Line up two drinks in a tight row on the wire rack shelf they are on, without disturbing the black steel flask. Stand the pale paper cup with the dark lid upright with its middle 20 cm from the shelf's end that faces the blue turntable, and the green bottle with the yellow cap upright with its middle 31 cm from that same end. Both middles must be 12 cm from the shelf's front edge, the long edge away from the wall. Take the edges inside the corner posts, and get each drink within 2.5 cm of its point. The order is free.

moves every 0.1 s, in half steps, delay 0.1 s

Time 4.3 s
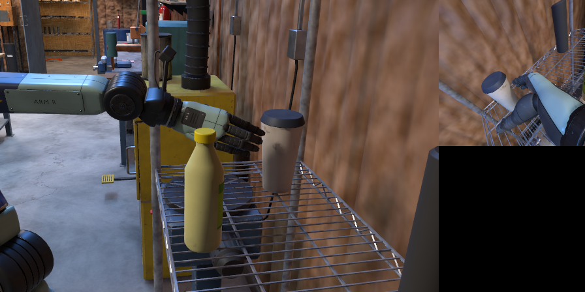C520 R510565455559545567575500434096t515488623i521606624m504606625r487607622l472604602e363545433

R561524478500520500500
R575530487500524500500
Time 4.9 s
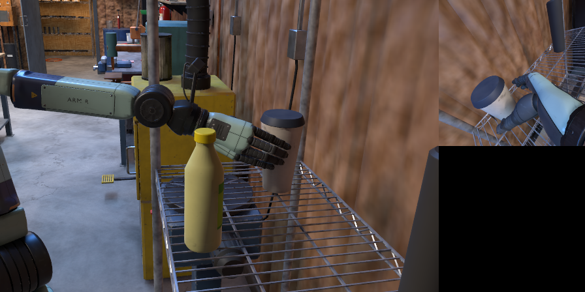C520 R526572455568545558565500424096t515488623i521606624m504606625r487607622l472604602e376542442

R548522540
R537516531
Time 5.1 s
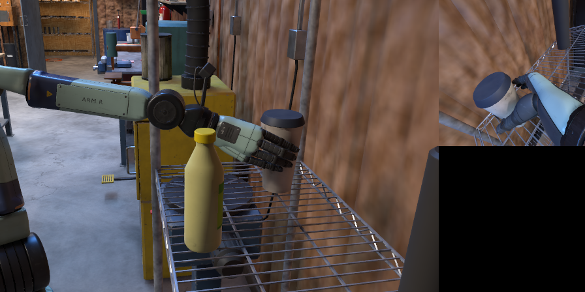C520 R531574459568545558565500424096t515488623i521606624m504606625r487607622l472604602e381542445

R522510520
hold
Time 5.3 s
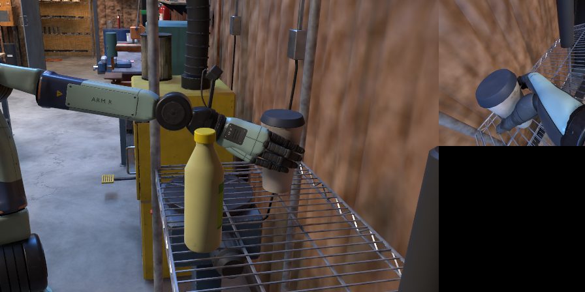C520 R534576461568545558565500424096t515488623i521606624m504606625r487607622l472604602e385541448

hold
hold
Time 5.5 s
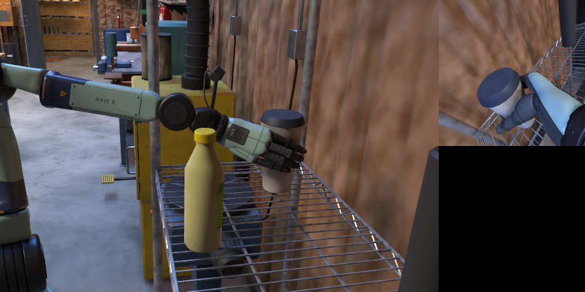C520 R535576462568545558565500424096t515488623i521606624m504606625r487607622l472604602e386541449

hold
Rt500504501m500495500r500495500l500497502
hold
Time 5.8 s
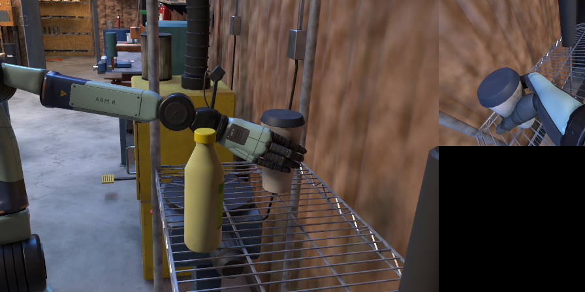C520 R535576462568545558565500424096t515488623i521606624m504606625r487606622l472604602e386541449

Rt500504501m500495500r500495500l500497502
Rt500506500m500495500r500495500l500496502
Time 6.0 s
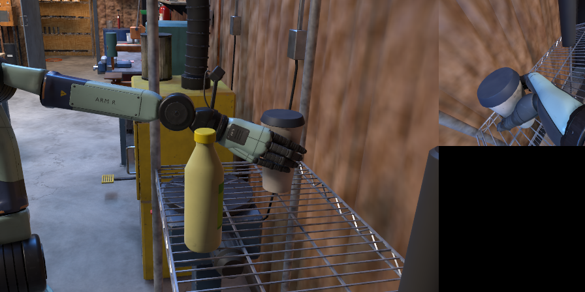C520 R535576462568545558565500424096t515491624i521606624m504602625r488602622l472602604e386542449

Rt500506500m500495500r500495500
Rt500505500m500495500r500495500l500497501
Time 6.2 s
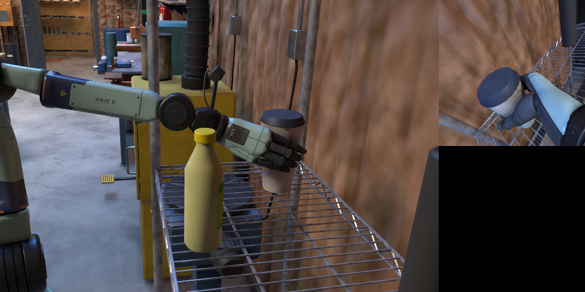C520 R535576462568545558565500424091t515496624i521606624m504599625r488599622l472599605e386542449

Rt500505500m500495500r500495500
Rt500506500m500495500r500495500
